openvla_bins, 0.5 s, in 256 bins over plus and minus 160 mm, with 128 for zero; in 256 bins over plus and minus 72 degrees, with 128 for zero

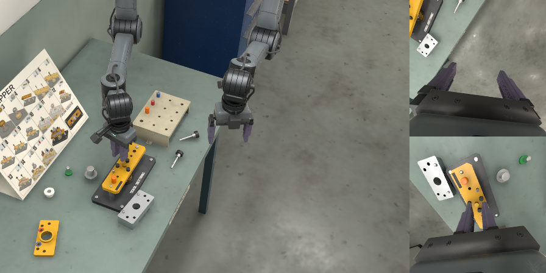R -267 56 1761, -9 70 71, -83 -45 33, 21. L 69 2 1639, -8 69 72, 99 -5 16, 94. Base. Camera 1461, 8 -69 -72

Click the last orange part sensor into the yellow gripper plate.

149 60 186 128 122 121 77 128 128 128 128 128 128 255 128 128 128
